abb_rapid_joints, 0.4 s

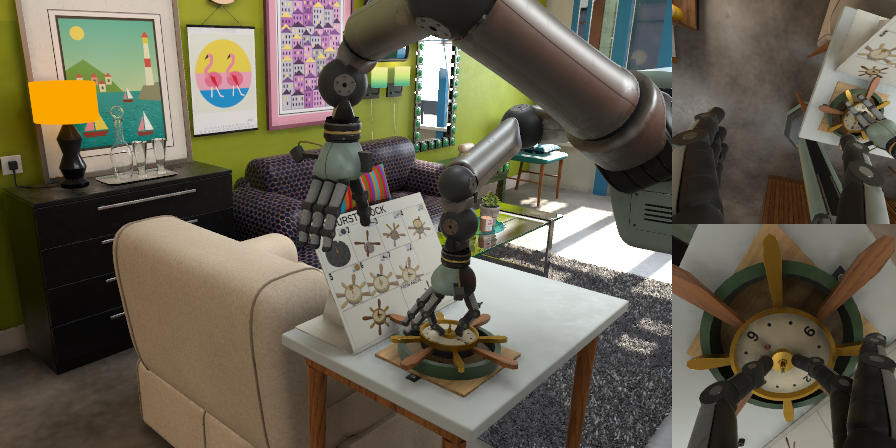R joints 83 0 -108 92 -71 -9 142, 425 65 68, 2 1 -100, 77 64 2, 20, tips 0 -22 145, 23 92 138, 0 16 146, -23 91 139. L joints 146 52 -142 110 -76 28 -128, 478 365 351, 0 0 -100, 9 -100 0, 126, tips 0 76 145, 23 -74 147, 0 -74 147, -23 -74 147. Torso joints 804. Base. Camera -109 1091 640, 61 -74 -29, -77 -64 1
T_ROB_R: MoveAbsJ [83.1,0.4,-107.9,91.6,-71.5,-8.5,141.6], vmax, fine, tool0;
T_ROB_R: g_MoveTo 20.1;
T_ROB_R: Set_thumb [0.0,-21.5,144.8];
T_ROB_R: Set_index [23.0,91.9,138.0];
T_ROB_R: Set_middle [0.0,16.2,146.1];
T_ROB_R: Set_ring [-23.0,90.7,138.7];
T_ROB_L: MoveAbsJ [146.4,51.6,-141.8,110.4,-76.4,28.1,-127.7], vmax, fine, tool0;
T_ROB_L: g_MoveTo 126.1;
T_ROB_L: Set_thumb [0.0,75.7,144.9];
T_ROB_L: Set_index [23.0,-74.0,146.6];
T_ROB_L: Set_middle [0.0,-74.0,146.6];
T_ROB_L: Set_ring [-23.0,-74.0,146.6];
Set_torso [804.4];
Set_base [0.0,0.0,0.0];

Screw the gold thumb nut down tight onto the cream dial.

T_ROB_R: MoveAbsJ [82.4,0.6,-107.5,91.6,-71.6,-9.6,144.9], vmax, fine, tool0;
T_ROB_R: g_MoveTo 4.1;
T_ROB_R: Set_thumb [0.0,-5.0,139.2];
T_ROB_R: Set_index [23.0,93.6,136.7];
T_ROB_R: Set_middle [0.0,-6.2,136.6];
T_ROB_R: Set_ring [-23.0,87.2,139.8];
T_ROB_L: MoveAbsJ [146.3,51.5,-141.8,110.2,-76.3,28.2,-127.8], vmax, fine, tool0;
Set_base [-0.2,-0.1,0.0];
